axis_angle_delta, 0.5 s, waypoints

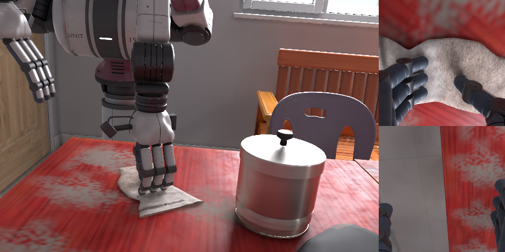R 633 -74 933, 0 0 -100, 0 100 0, 126, tips 0 -75 145, 23 74 147, 0 74 147, -23 74 147. L 602 186 762, 0 0 -100, -84 -54 0, 33, tips 0 25 144, 23 -26 146, 0 -26 146, -23 -26 146. Camera 1209 281 1076, -95 -3 -31, -6 100 7

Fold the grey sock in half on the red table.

left position: 0.0 0.0 -0.4; gripper: 3.5; thumb: 0.0 0.2 0.1; index: 0.0 0.0 0.1; middle: 0.0 0.0 0.1; ring: 0.0 0.0 0.1
